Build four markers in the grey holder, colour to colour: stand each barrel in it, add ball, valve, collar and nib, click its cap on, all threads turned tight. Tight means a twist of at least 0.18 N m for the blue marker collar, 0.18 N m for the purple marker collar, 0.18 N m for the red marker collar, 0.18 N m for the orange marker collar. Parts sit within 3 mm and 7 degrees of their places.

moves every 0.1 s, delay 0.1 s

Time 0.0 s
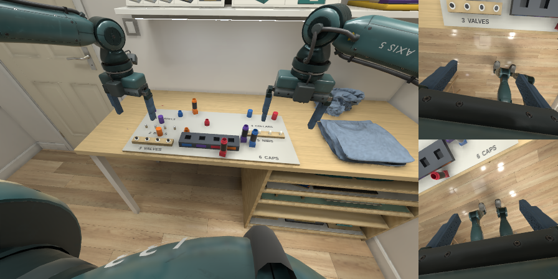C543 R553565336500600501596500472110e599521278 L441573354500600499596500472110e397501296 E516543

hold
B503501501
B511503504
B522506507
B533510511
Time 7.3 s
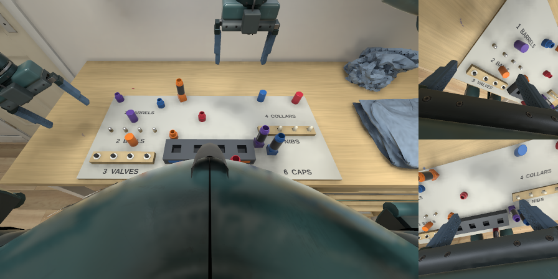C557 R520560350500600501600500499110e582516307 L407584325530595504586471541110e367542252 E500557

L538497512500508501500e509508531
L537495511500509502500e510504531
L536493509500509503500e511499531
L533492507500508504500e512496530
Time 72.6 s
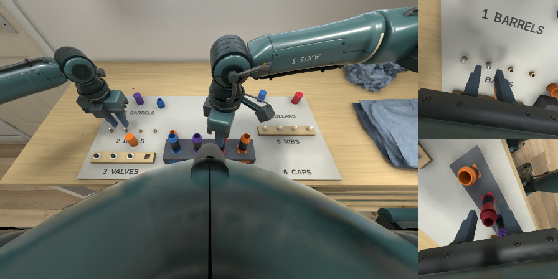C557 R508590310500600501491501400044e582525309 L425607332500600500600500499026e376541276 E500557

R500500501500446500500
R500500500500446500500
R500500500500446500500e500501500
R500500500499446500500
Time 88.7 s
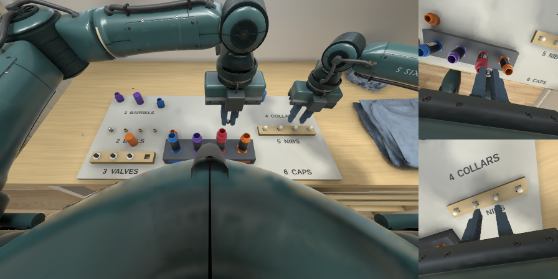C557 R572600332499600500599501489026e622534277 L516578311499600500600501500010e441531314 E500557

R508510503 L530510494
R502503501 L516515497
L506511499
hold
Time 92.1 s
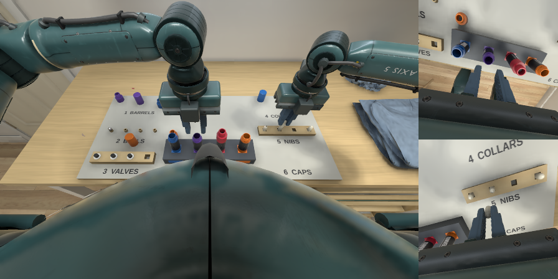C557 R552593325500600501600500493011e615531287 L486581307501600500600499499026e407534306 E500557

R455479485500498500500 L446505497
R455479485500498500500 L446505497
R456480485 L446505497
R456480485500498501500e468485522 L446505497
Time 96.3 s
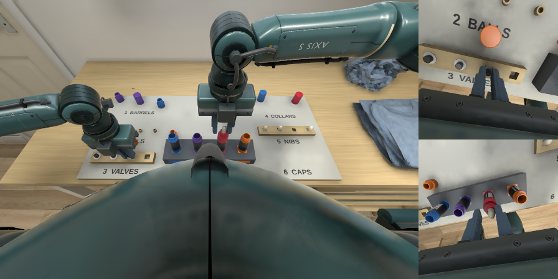C557 R508583310500600501600500499026e583525309 L438608305500600500600500499011e372542269 E500557

R500480502 L506464500
R503470508e504481496 L514459501
R508467515 L524458501
R515483527 L534462502
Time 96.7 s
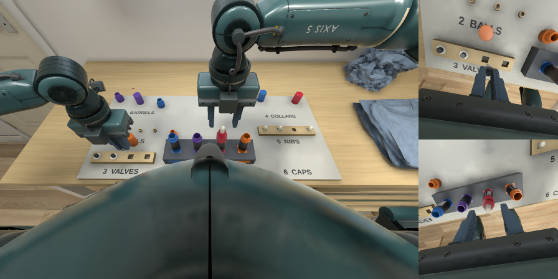C557 R509573313500600500600500499046e585519307 L443592305500600500600500500011e375537275 E500557

R520504538 L541468502e528487542
R523516544 L546475503
R523518544 L549480503
R522518543 L551485503
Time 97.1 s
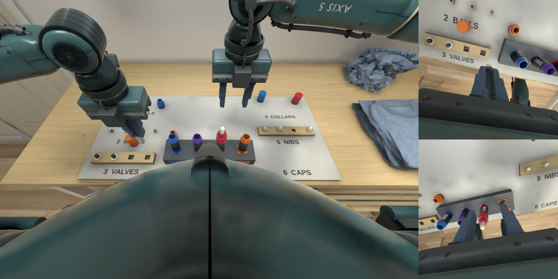C557 R518575329500600500600500499046e589523306 L460580306499600500600501499011e390533294 E500557

R522517543 L552488503500500499500
R522518543 L552489503
R522518543 L552489503e551490526
R521517541 L552490503e551489521
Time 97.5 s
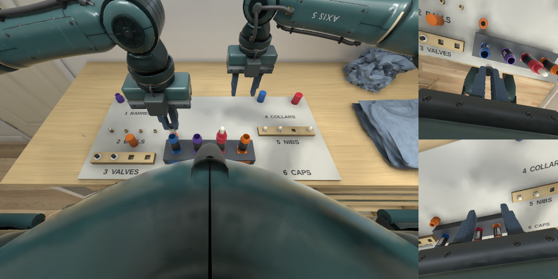C557 R527582347500600500600500499046e590528306 L483574307499600500600501499011e411530308 E500557

R519516537 L552491503e549488516
R513516527 L551492502e549491512
R507514515 L549495502
R502508506 L546500503500500499500
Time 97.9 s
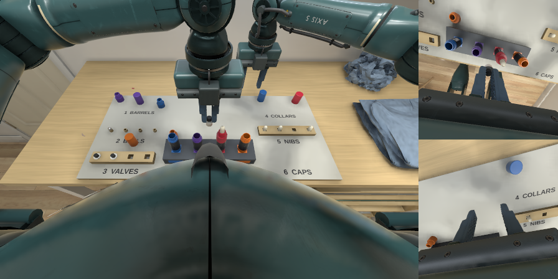C557 R534588361500600500600500499046e587531307 L505569308499600500600501500011e433525313 E500557

R500503502501500500500 L543506503
L536515502
L528522501
R500499500 L516524501
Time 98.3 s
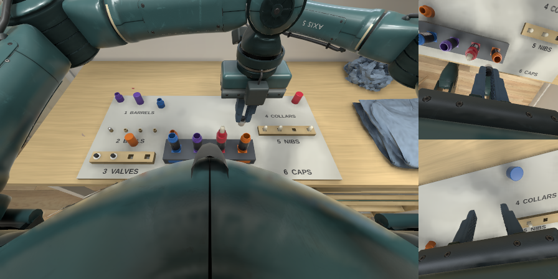C557 R535590362500600501600500499046e587532308 L522574309500600500600500500011e448527314 E500557

L507521501
L502512501
L500504500
hold
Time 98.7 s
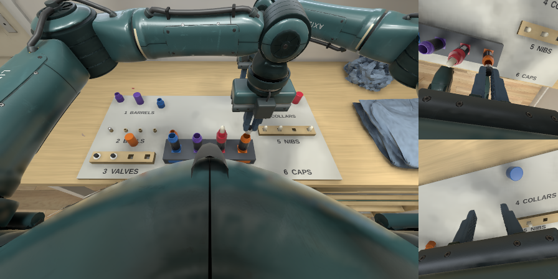C557 R535589362500600501600500499046e587531308 L525581309500600500600500500011e450530314 E500557

hold
L500505500
L500510499
L499512499
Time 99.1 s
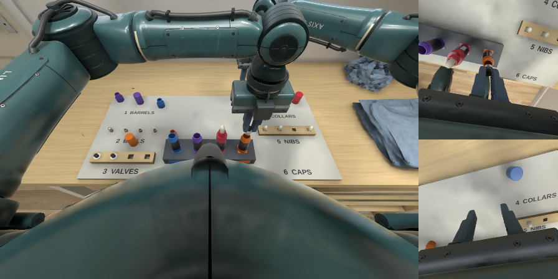C557 R535589362500600501600500499046e587531308 L525583309500600500600500500011e450532314 E500557

L499512500
L500512500
L500511500
L500506500
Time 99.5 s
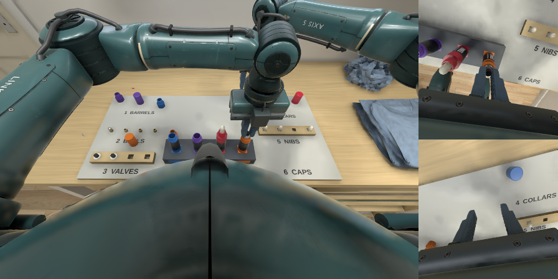C557 R535589362500600501600500499046e587531308 L525588309500600500600500500011e449534314 E500557

L500502500
hold
hold
L500500500500500500515
L500499500
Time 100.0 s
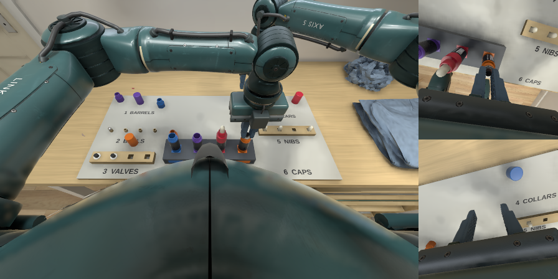C557 R535589362500600501600500499046e587531308 L525588309500600500600500500012e449535314 E500557

L500498500
L500496500
L499489500
L497480500e497486500
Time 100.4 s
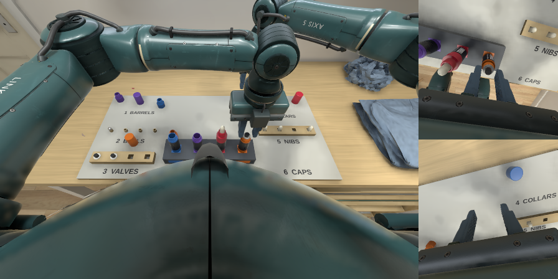C557 R535589362500600501600500499046e587531308 L525586309500600500600500499026e449534314 E500557

L488470499
L476466498
L462478497
L452492496
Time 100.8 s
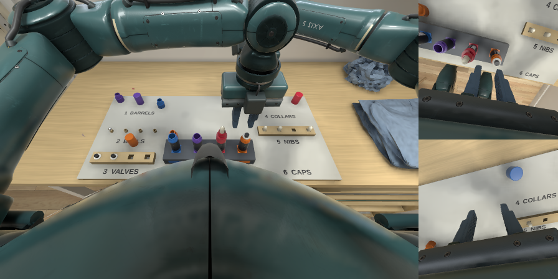C557 R535590362500600501600500499046e587532308 L515575308500600500600500499026e440528314 E500557

L448501496
R498500499 L447504496
R491501495500498500500 L447506496
R481503490500497500500 L447506496500500501500e449504482
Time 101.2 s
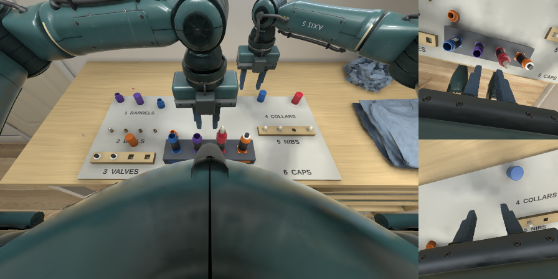C557 R533590361500600501600500500046e586532308 L493575307501600500600499499026e417530310 E500557

R469505483500495500500 L447505496e447503477
R459506478500494500500 L447505496e449502472
R454507475500493500500 L447505496
R452507475500493500500 L447505496
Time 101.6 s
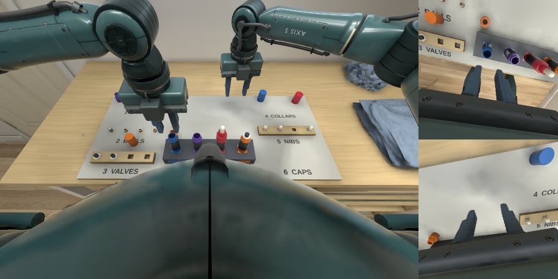C557 R517592353500600501600500509046e579533310 L470577305501600500600499500026e395531298 E500557

R452508475500493500500 L447505495
R452507474500493500500 L447505495500500501500
R453507474500492500500 L447505496
R453507475500492501500 L448505496
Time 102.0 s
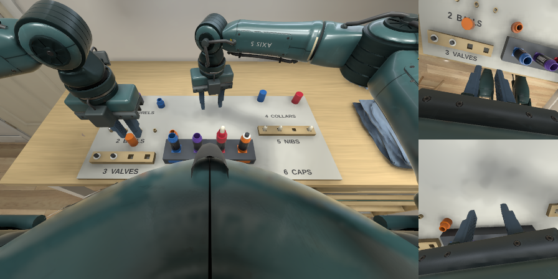C557 R496595342500600501598500520046e566534313 L447579303501600500600499499026e376533278 E500557

R455507476500493501500 L448506496
R457507477500494500500 L449507496
R459508478500494500500 L455513497500500501500
R462509480500494500500 L463518498
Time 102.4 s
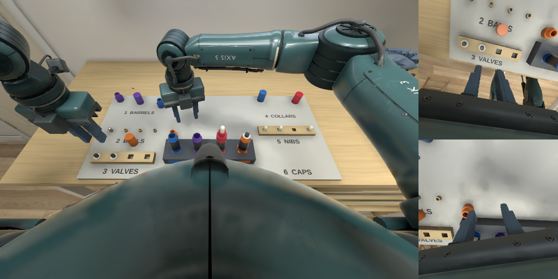C557 R478599332500600501596500529046e550537313 L426583302501600500600499499026e367534255 E500557

R472509485500496500500 L477521499
R482509491500497500500 L490519499
R492506496 L498511500
L500504500
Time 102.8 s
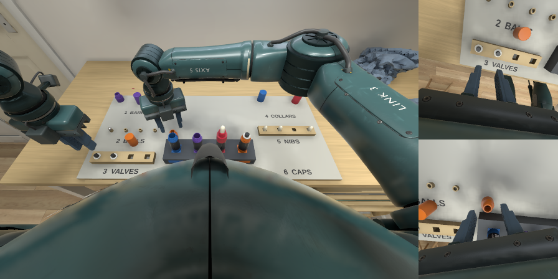C557 R469602327500600501594499534046e542539312 L420590301500600500600500499026e365534248 E500557

hold
hold
hold
hold
R500507499
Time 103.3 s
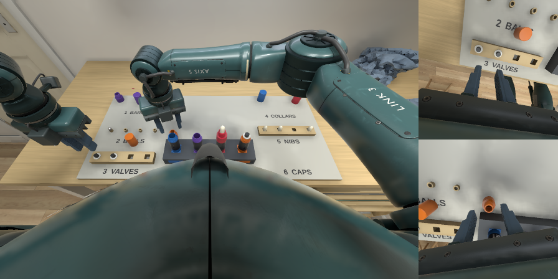C557 R469602327500600501594500534046e542539312 L420591301500600500600500499026e365534248 E500557

R501514499
R501520499
R501523500
R500520500
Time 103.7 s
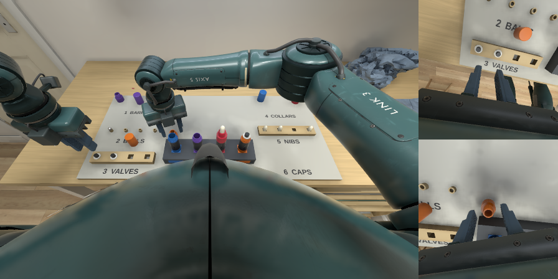C557 R469610327500600501594500534046e541543311 L420591301500600500600500499026e365534248 E500557

R500513500
R500506500
R500502500
hold
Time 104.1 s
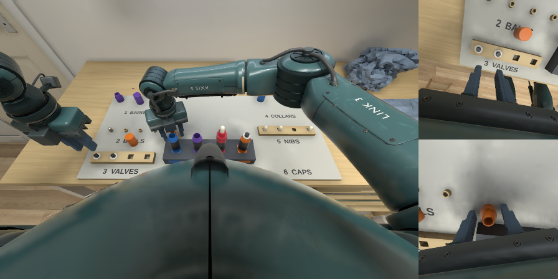C557 R469614327500600501594500534046e541545311 L420591301500600500600500499026e365534248 E500557

R500500500500500500460
R500500500500500500460
R500500500500500500460
R500500500500500500464
hold
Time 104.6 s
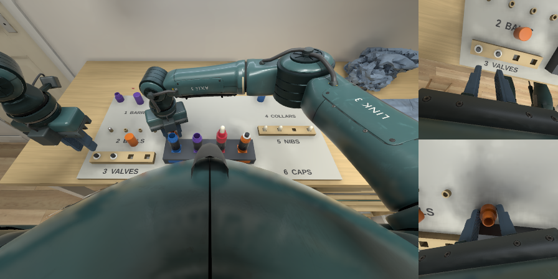C557 R469614327500600501594500534029e541545311 L420591301500600500600500499026e365534248 E500557

hold
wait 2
R500490500
R501478500
R502465500
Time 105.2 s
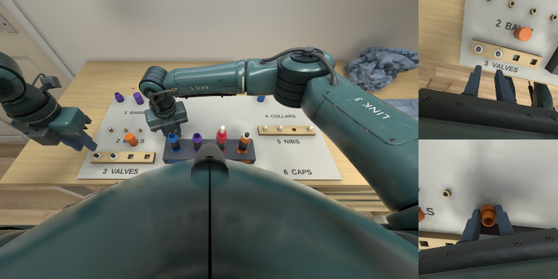C557 R469611327500600501594500534028e542542312 L420591301500600500600500499026e365534248 E500557

R504456499
R507450498499499500500
R511449497499498500500
R517451495500496500500
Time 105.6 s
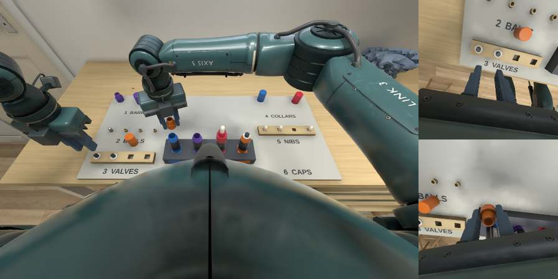C557 R471591326500600501594500535028e546532313 L420591301500600500600500499026e365534248 E500557

R523454493500495500500
R532462491500494500500
R540471489499493500500
R546483487499492499500e546489496
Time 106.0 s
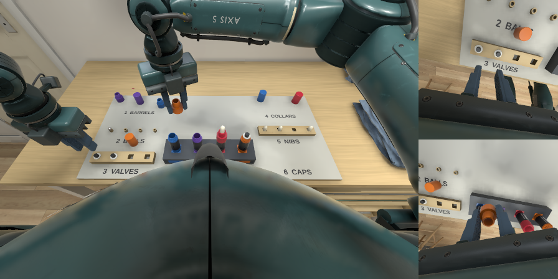C557 R483573323499600501591500542028e560523313 L420591301500600500600500499026e366534248 E500557

R550492486500491499500
R551497485500491499500
R550499485499491500500
R548503486499492500500
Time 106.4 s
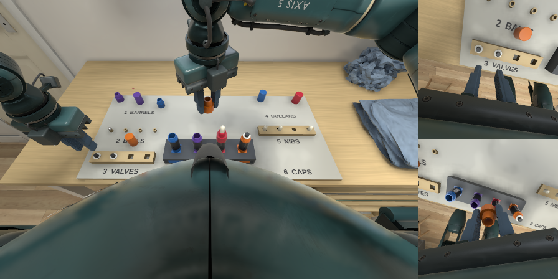C557 R504569316500600501584500554028e581522309 L420591301500600500600500499026e365534248 E500557

R545509487499492499500
R538516489499493499500
R530522492500495500500
R518524495500497500500
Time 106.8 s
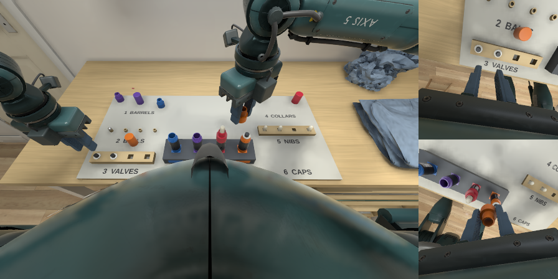C557 R522574311500600501578500562028e598527302 L420591301500600500600500499026e365534248 E500557

R508521497
R502512499
hold
hold
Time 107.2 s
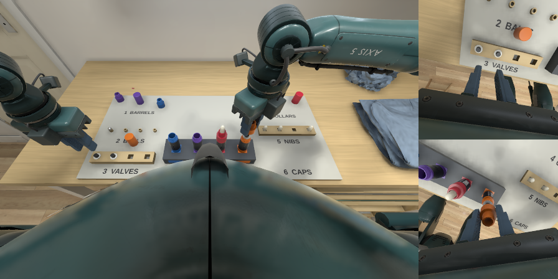C557 R525581310500600501577500564028e600530300 L420591301500600500600500499026e365534248 E500557

hold
R499505501 L506506504
R498511501 L512513508
R499515501 L513523510
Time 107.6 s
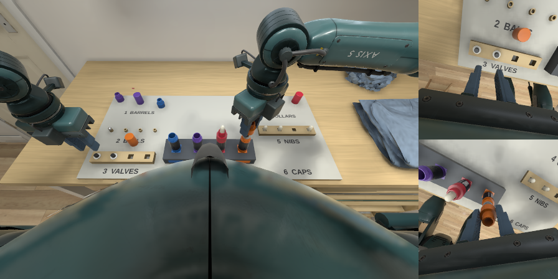C557 R525583310500600501577500564028e600531301 L422593303500600500600500499026e366535252 E500557

R500516500e499505501 L511529508
R500514499e501503500 L507527504
R500510500500503500500 L503520502e502501507
R500505500500522500500 L500511501e501500502
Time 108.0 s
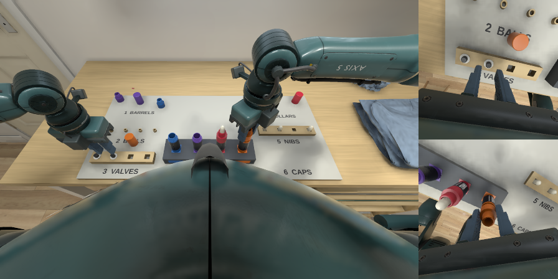C557 R525589310500600501578500563028e599533301 L425604305500600500600500499026e368538258 E500557

R500503501500543500500 L500503501e500500500
R500503501500552500500
R501503501500554500500
R501503500500555500500
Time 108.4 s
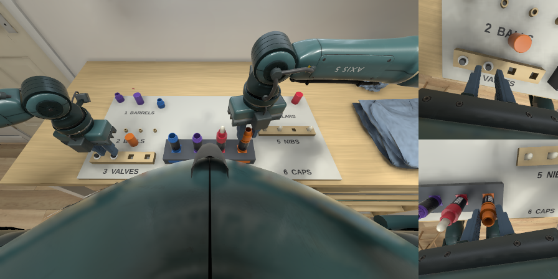C557 R525589311500600501600500499028e599534301 L425605305500600500600500499026e368538258 E500557

R501503500500556500500
R501503500500555500500 L500500500
R501503500500555500500
R500503500500555500500
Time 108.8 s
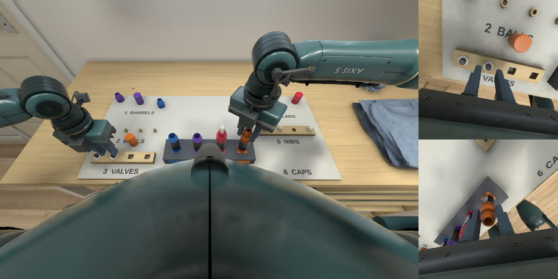C557 R525589310500600500568500427028e600535301 L425605305500600500600500499026e368538258 E500557

R500503500500555500500e500500500
R500503500500555500500
R500503500500555500500
R500503500500555500500
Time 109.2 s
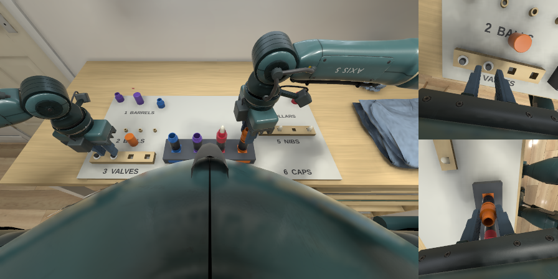C557 R525589310500600500495500400028e600535301 L425605305500600500600500499026e368538258 E500557

R500503500501555500500
R500503499501556500500
R500503499500556500500e500500500
R500503500500555500500
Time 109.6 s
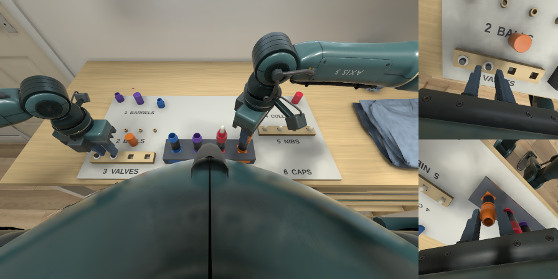C557 R525589310500600501424501435028e600535301 L425605305500600500600500499026e368538258 E500557

R500503500500555500500
R500503500500555500500
R499503500500555500500
R499503500500555500500
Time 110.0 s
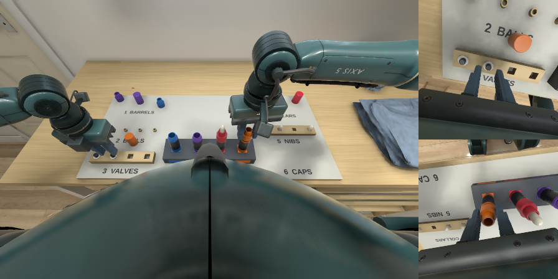C557 R525589310500600501400500509028e599535301 L425605305500600500600500499026e368538258 E500557

R499503500500555500500e501501500
R500503500500555501500
R499503500500555500500
R499503500500555500500
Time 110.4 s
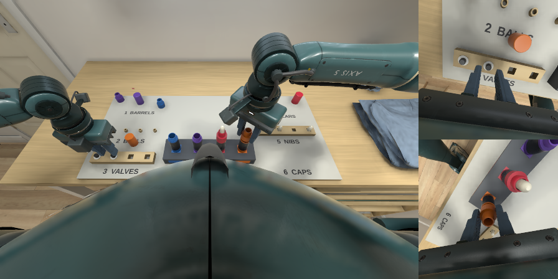C557 R525589310500600501437499578028e599536301 L425605305500600500600500499026e368538258 E500557

R499503500500551500500
R500503500500533501500
hold
hold
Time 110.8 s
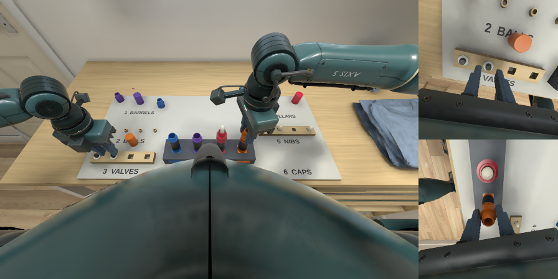C557 R525589310500600501481499598028e599537301 L425605305500600500600500499026e368538258 E500557

hold
R499503500500500500516
R499503500500498500500
R500503500500492500500e500498500
R500500501500485500500
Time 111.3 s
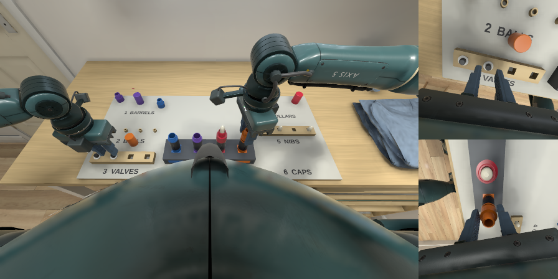C557 R525590310500600501479499598041e599537301 L425605305500600500600500499026e368538257 E500557

R500499500500470500500
R500500500500454500500
R500500500500447500500
R500500500500446500500
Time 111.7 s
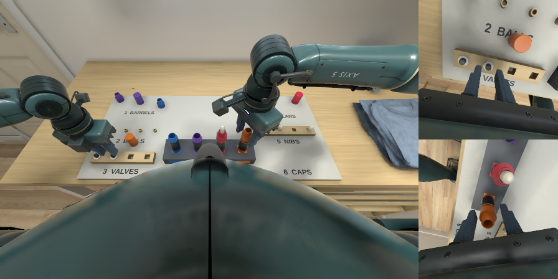C557 R525590310500600501433499574044e599537301 L425605305500600500600500499026e368538257 E500557

R500500500500446500500e500497500
R500500500500446500500
R500500500500446500500
R500500500500445500500
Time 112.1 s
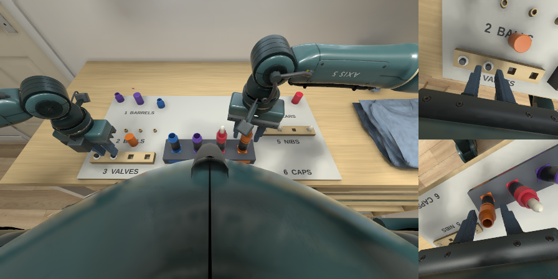C557 R525590310500600501400500504044e599536301 L425605305500600500600500499026e368538258 E500557

R500500500500446500500
R500500500500446500500e500497500
R500500500500446500500
R500499500500446500500
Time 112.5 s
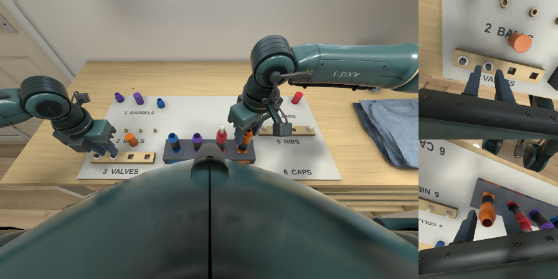C557 R525590310500600501428501431044e599536301 L425605305500600500600500499026e368538258 E500557

R501500500500446500500
R501500501500445500500
R500500500500445500500
R500499500500446500500e501495500
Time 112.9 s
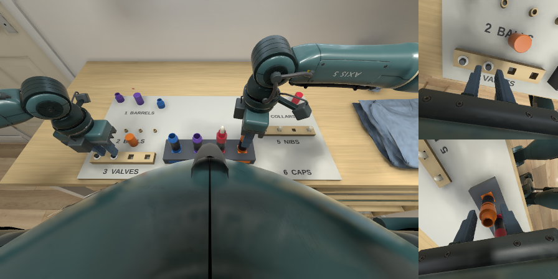C557 R525590310500600501500501400044e600536301 L425606305500600500600500499026e368538258 E500557

R500499500500446500500
R500500500500446500500
R500500500500446500500
R500500500500446500500
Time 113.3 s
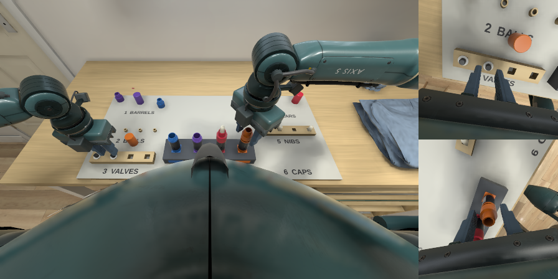C557 R525590310500600501572501431044e600534301 L425605305500600500600500499026e368538257 E500557

R500500500500446500500
R500500500500445500500
R500500500500445499500e499497501
R500500500500446499500
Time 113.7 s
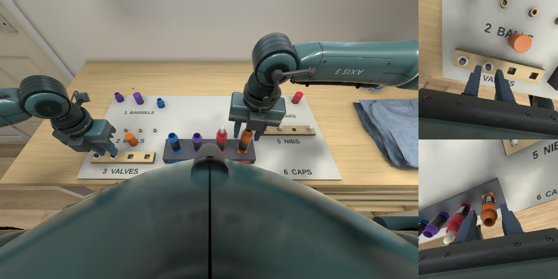C557 R525589310499600501600501504044e600534301 L425605305500600500600500499026e368538257 E500557

R500500500500446500500
R500500500500446500500
R500500500500446500500
R500500500500449500460
